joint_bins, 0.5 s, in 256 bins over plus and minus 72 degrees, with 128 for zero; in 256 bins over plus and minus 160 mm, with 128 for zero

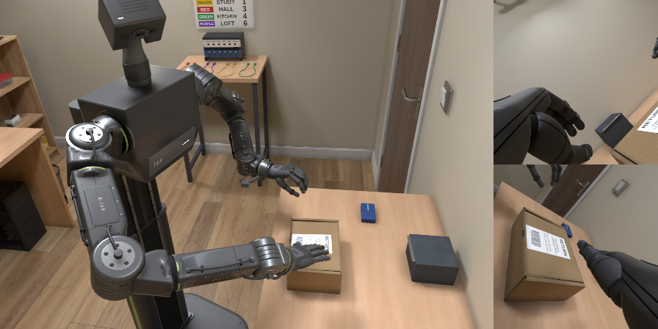R joints 66 39 -88 90 98 -35 -38, 522 -48 136, 5 17 -98, 27 95 17, 24, tips 47 87 62, 22 119 83, 4 129 86, -15 121 82, -34 103 71. L joints -24 54 -30 133 -65 -51 98, 401 227 163, 74 0 -67, -67 0 -74, 18, tips 13 -24 104, 18 -54 105, 3 -55 105, -10 -55 102, -23 -57 92. Torso joints 860. Base. Camera 805 -687 912, -46 71 -54, 86 51 -6

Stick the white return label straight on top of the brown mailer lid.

done
